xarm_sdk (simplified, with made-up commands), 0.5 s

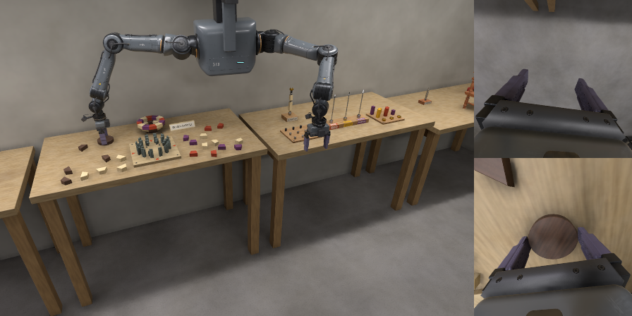R -3 -742 883, 0 0 -100, -100 -5 0, 94. L 533 340 964, 0 0 -100, 0 100 0, 94. Base. Camera 1870 -358 1782, -84 18 -51, 22 97 -2
right.set_servo_cartesian([-3.2, -741.9, 882.8, 179.8, -0.1, -87.1])
right.set_gripper_position(850)
left.set_servo_cartesian([533.5, 339.5, 964.4, -180.0, -0.1, -180.0])
left.set_gripper_position(850)
base.move(0.0, 0.0, 0.0)

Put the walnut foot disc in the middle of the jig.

right.set_servo_cartesian([-3.1, -741.7, 886.2, 179.8, -0.2, -87.1])
right.set_gripper_position(723)
left.set_servo_cartesian([533.4, 339.5, 964.7, -180.0, 0.0, -180.0])
base.move(-0.2, 0.0, 0.0)
